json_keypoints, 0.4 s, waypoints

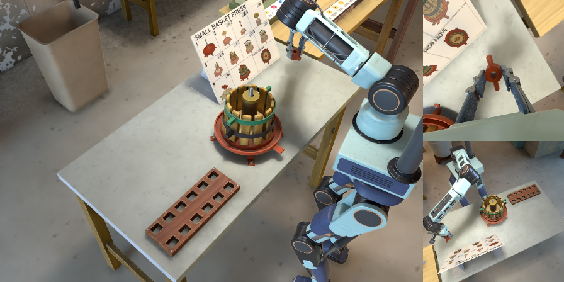R 445 -403 117, 1 -1 -100, -58 -81 1, 39. Base. Camera 38 987 1176, 33 -56 -76, -87 -50 -1
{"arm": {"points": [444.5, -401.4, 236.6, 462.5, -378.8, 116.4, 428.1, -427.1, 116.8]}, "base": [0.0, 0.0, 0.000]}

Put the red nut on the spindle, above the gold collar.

{"arm": {"points": [445.1, -266.6, 298.4, 453.2, -259.8, 178.4, 436.7, -273.0, 178.4]}}
